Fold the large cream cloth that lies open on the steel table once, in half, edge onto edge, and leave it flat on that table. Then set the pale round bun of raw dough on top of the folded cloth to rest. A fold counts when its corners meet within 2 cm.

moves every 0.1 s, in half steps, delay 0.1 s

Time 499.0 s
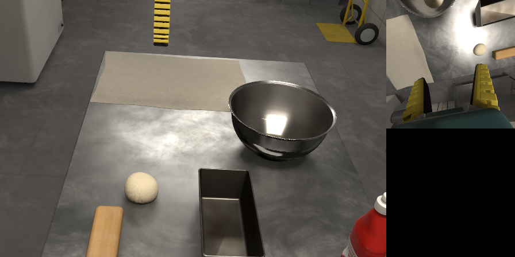C535 R488598475500600500503500400092e447542538

hold
R500502500
R500510500e500510500
R500522500e500524500
R500532500e500534500
R500540500e500540500
R500550500e500544500
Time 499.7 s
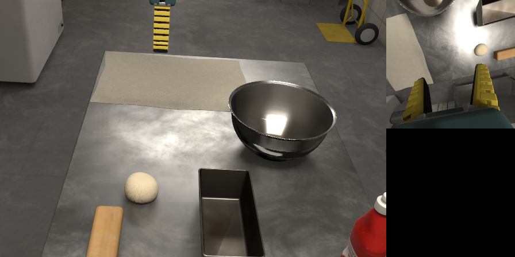C535 R488603475500600500503500400092e447546538

R500552500e500546500
R500548500e500544500
R500542500e500542500
R500542500e500542500
R500542500e500542500
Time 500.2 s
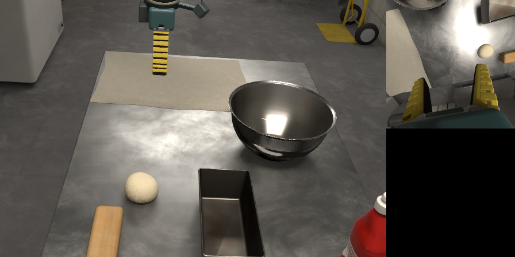C535 R488616475500600500503500400092e447558538

R500540500e500540500
R500536500e500538500
R500536500e500538500
R500540500e500538500
R500540500e500538500
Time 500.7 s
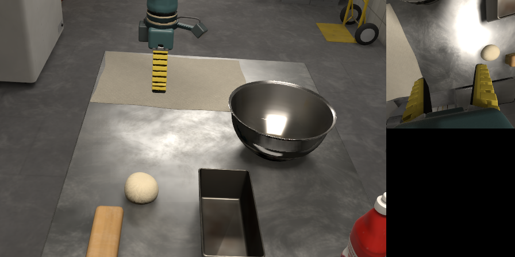C535 R488628475500600500503500400092e447571538

R500536500e500538500
R500536500e500538500
R500538500e500538500
R500538500e500538500
R500536500e500538500
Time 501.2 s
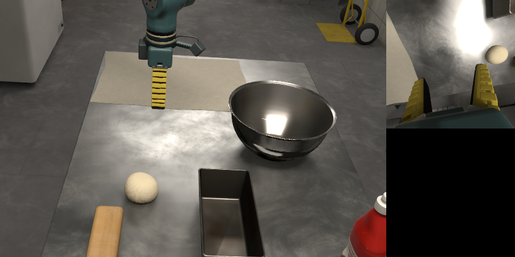C535 R488637475500600500503500400092e447580538

R500536500e500538500
R500538500e500538500
R500536500e500536500
R500530500e500534500
R500522500e500530500
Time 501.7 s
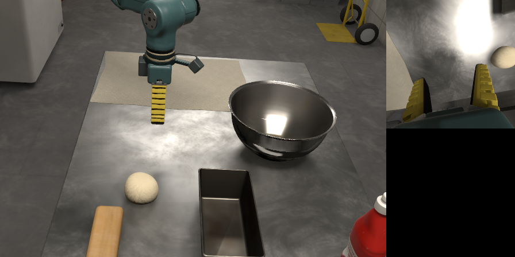C535 R488647475500600500503500400092e447590538

R500512500e500518500
hold
hold
hold
hold
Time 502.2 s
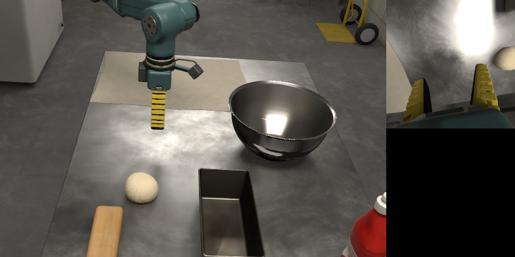C535 R488650475500600500503500400092e447594538

R480500521505514497500
R459500543507530493500
R449504553510536492500
R454502550510534490500
R454500548510534490500e451514546
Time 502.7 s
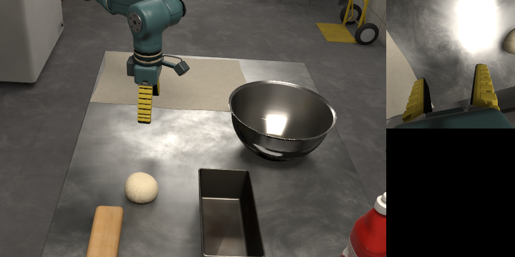C535 R480650484506600505483506402092e437596547

R451502552510536492500e452518548
R454502550510536492500
R454502550510534492500
R454504550512534492500
R456504551512534492500
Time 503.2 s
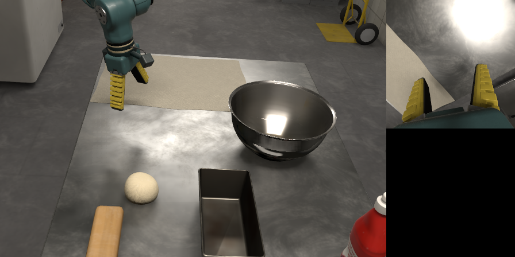C535 R467650498517598509453516413092e424598562

R456504549510534492500
R456504549510534490500
R456504549510534490500
R456506551510534492500
R458506551510534492500
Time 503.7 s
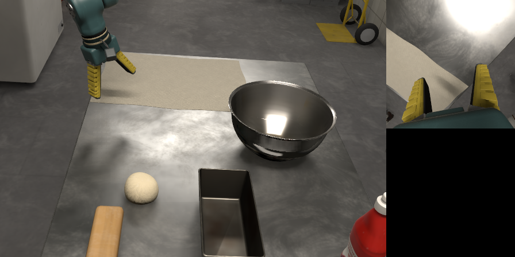C535 R455651511529595510430528435092e415599579

R458506549510534492500
R458506547510534492500
R458508547512534492500
R458510549512534490500
R460510549510534492500
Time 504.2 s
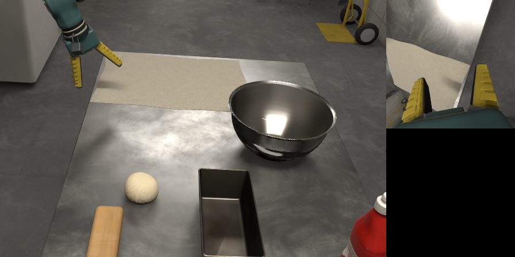C535 R445653523539592508417538461092e414603594

R460512549510534492500
R460518547510534492500
R463530546510534492500
R467544543509530494500
R487562526505518497500
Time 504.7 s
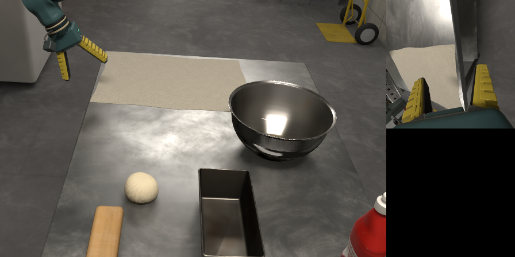C535 R434658537549587501413548493092e432602607

R502576509
R510574502
R512560500
R508534502
R502512500500500500500
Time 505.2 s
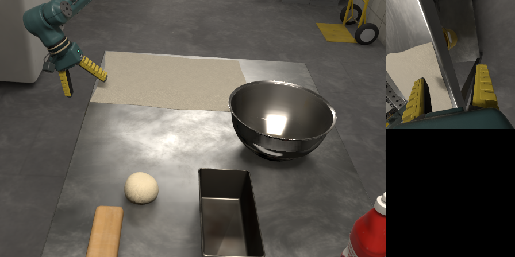C535 R434675540550587500413550501092e434604607

hold
hold
hold
R502504498
R506506499
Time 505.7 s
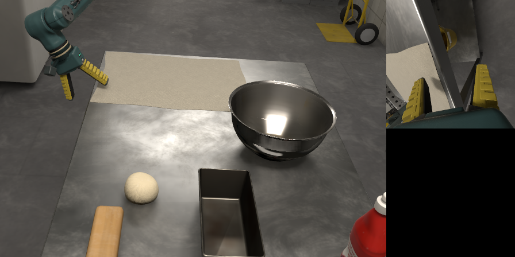C535 R434677540550586500414550501092e434605607

R508508500
R508508500
R508508500
R508508500
R504510501
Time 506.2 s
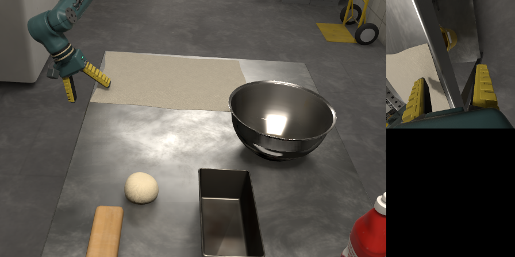C535 R437679540550587500413550501092e430605608

R502510500
R500510500
R500510500
R500510498
R500500500
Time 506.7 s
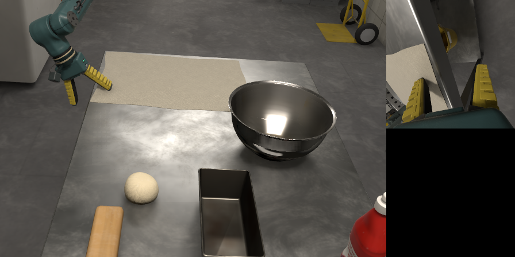C535 R437681540551586500414551500092e430605608

hold
hold
R498500500
hold
hold
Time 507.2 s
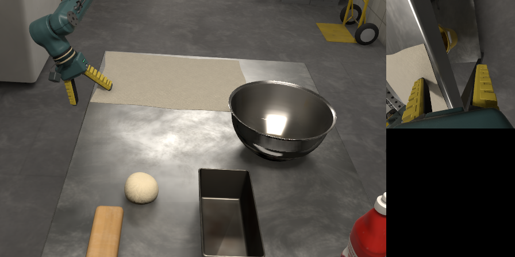C535 R437681540551586500414551501092e430605608

R498502500
R494504499
R484504499
R476504499
R469504500
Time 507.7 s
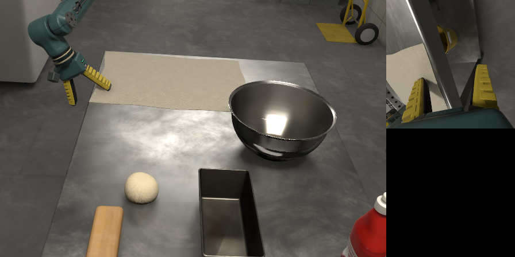C535 R436681540551586499414551501092e432606607

R465504501
R465504501
R469502502
R485496501501500494500
R504490501501500484493
